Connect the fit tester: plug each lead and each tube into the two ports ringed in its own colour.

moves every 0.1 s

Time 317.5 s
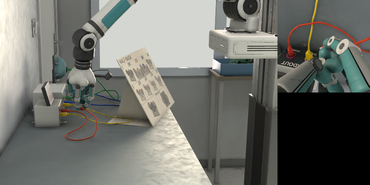C513 R448603670490598519430506429025t500532590i514493650m509515650r508492629l518504606e530480689

R495499529500508500500
R494499538500509500500
R495499542500509500500
R496499544500508500500
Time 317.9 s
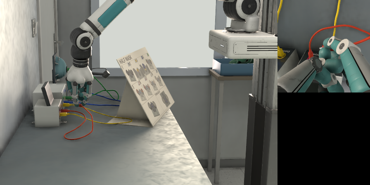C513 R445603685493598520421507439025t500532591i514493650m509515650r508492629l518504606e527479696

R498498544500507500500
R499498544501506500500
R500498543501505500500
R500498543501504501500
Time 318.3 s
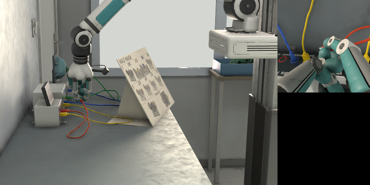C513 R444603704495598521416507447025t500531590i514493650m509515650r508492629l518504606e526478705

R501498544501504501500
R501499544501503500500
R500499544502503500500
R501500544502503500500
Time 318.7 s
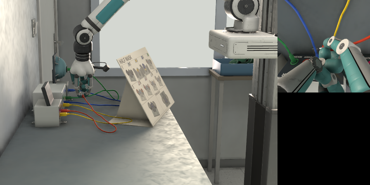C513 R444603722495597523413507451025t500532591i514493650m509515650r508492629l518504606e525476714

R501500543502503500500
R501499539
R500499533501502501500
R501499524
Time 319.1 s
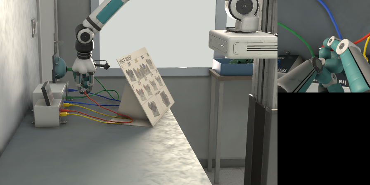C513 R444603737496597524412508454025t500531590i514493650m509515650r508492629l518504606e525477722

R501500516
R501499508501500500500
hold
hold
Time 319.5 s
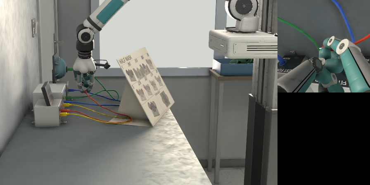C513 R444603743496597525411508455025t500532590i514493650m509515650r508492629l518504606e525477724

R501499500
hold
hold
R501501502499499500500
R502503503498497500500
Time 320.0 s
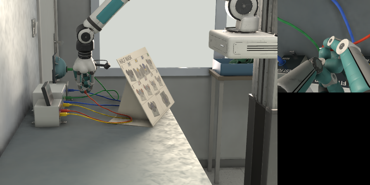C513 R444604743496597525411508454025t500531590i514493650m509515650r508492629l518504606e525477724

R502506505497494500500
R502509508497491499500
R502514510495489499500
R501517511494489499500
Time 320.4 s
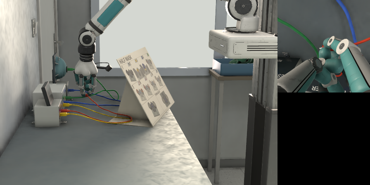C513 R444609746494598518419506442025t500532591i514493650m509515650r508492629l518504606e524479727

R500520509494492499500
R500521507495495498500
R500519505496497499500
R500514505
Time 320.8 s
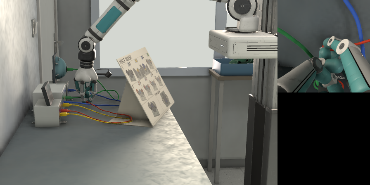C513 R444617749495599511423504436025t500531590i514493650m509515650r508492629l518504606e522486731

R500510504499500500500
R500507503
R500505502
hold
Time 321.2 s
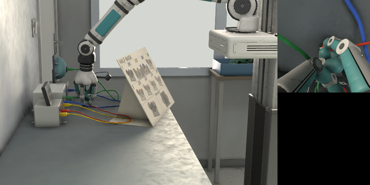C513 R444621750496599510423503436025t500532590i514493650m509515650r508492629l518504606e521490732

R501499500
hold
hold
hold
hold
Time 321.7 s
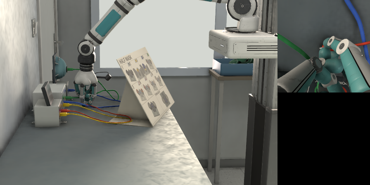C513 R444621750495599510423503436025t500531590i514493649m509515650r508492629l518504606e521490732

R501499499
hold
hold
hold
Ri506499500m504505500
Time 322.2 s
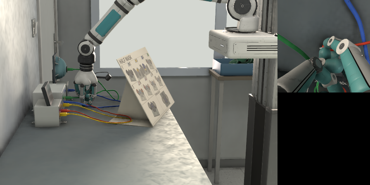C513 R444621750495599510423503436025t500532591i514493649m509515650r508492629l518504606e521490732

hold
hold
Ri506499500m504504500
Ri507498501m503504501
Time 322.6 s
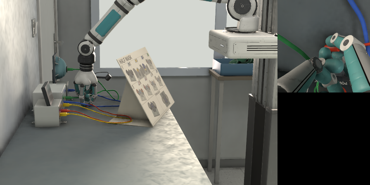C513 R444621750495599510423503436029t500531590i521492649m513521650r508492629l518504606e521490732

Ri506499500m504504500
Ri506499499m504504499
Ri506499499m504504499
Ri506499499m504504499
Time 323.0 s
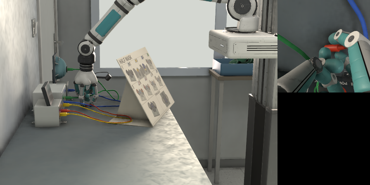C513 R444621750495599510423503436033t500532590i528490649m517525650r508492629l518504606e521490732

Ri503500499m502502499
Ri500500498m501500498
Rm500499498
Ri500500499m499499498
R502500498
R503500496498499499500
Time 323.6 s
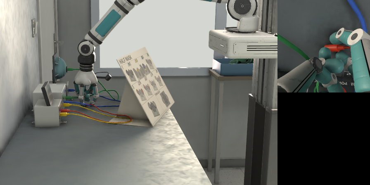C513 R444621749496599510423503436033t500531590i529490647m518525647r508492629l518504606e521490732

R503499492497498498500
R504499491497497498500
R504500491497497499500
R503500494
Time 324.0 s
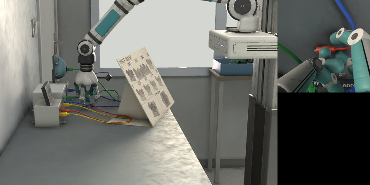C513 R445621746498600506426502433033t500532591i529490647m517525647r508492629l518504606e521489732

R502499497498499500500
hold
R501499501500500500500
hold
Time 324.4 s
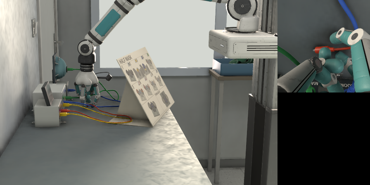C513 R445621745498600505426501432033t500531590i529490647m517525647r508492629l518504606e521489732

hold
hold
R501498500499499499500
R501497500498497499500
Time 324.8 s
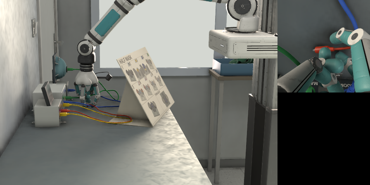C513 R445621745498600504427502432033t500532590i529490647m517525647r508492629l518504606e521490732

R502498499498496499500
R502498499498497499500
hold
R501499500499499500500
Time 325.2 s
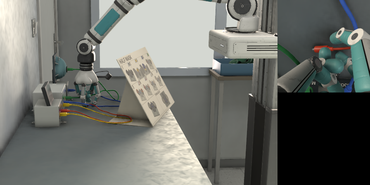C513 R445621744499600502430501429033t500531591i529490647m517525647r508492629l518504606e521490732

hold
hold
Ri495502501m497495501
hold
Ri495502501m497495501
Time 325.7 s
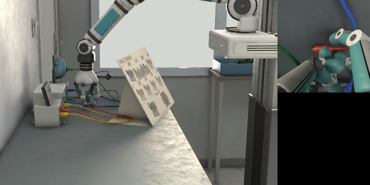C513 R445621744499600501430500429032t500532590i528491647m516524647r508492629l518504606e521490732

Ri494502501m497495501
Ri494502500m497495500
Ri494502500m497495500
Ri493502499m496494499
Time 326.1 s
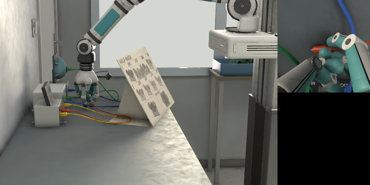C513 R445621744499600501430500429028t500532591i521493648m513518648r508492629l518504606e521490732

Ri492503498m496494498
Ri492503498m495493498
Ri491503497m495493497
Ri491503496m496493497
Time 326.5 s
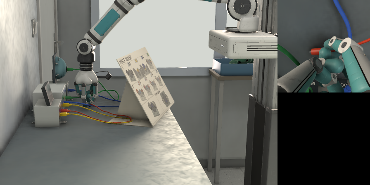C513 R445621744499600501430500429023t500532590i514495647m508513647r508492629l518504606e521490732

Ri491504496m496491496
hold
hold
Ri493505496m499492497
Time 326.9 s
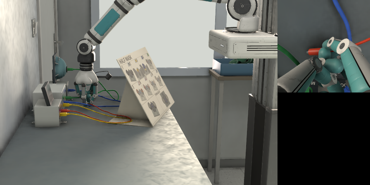C513 R445621744499600501430500429020t500532591i512494647m505510646r508492629l518504606e521490732

hold
R501498501
hold
R501497500501499500500
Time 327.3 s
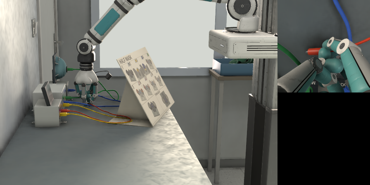C513 R445621744499600501430500429020t500531590i512494647m504510646r508492629l518504606e521490732

R501497499501497501500
R501495499501494501500
R501494499502492501500
R500493499503489502500
